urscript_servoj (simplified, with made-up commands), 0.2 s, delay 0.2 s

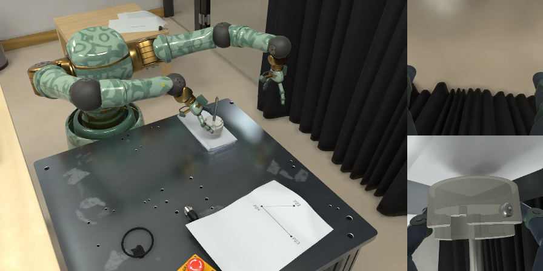R joints 127 -8 -100 91 67 -53 -26, 451 232 52, 45 50 -74, -75 66 0, 55, tips 0 -33 96, 0 32 97. L joints -33 103 64 73 95 -100 -6, 436 475 70, 1 0 -100, -100 2 -1, 83, tips 0 50 96, 0 -49 97. Torso joints 19. Camera 1238 -247 761, -67 38 -63, 50 87 0
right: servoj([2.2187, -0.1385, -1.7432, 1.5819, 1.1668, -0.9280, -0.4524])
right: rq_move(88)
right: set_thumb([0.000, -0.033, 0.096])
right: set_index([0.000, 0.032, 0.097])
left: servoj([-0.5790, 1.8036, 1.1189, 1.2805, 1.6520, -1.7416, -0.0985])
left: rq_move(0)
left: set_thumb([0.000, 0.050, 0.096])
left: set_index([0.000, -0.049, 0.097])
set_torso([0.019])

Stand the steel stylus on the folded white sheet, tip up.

right: servoj([2.2019, -0.1295, -1.7506, 1.5956, 1.1184, -0.8926, -0.4474])
right: rq_move(134)
right: set_thumb([0.000, 0.005, 0.083])
right: set_index([0.000, -0.019, 0.066])
left: set_thumb([0.000, 0.050, 0.097])
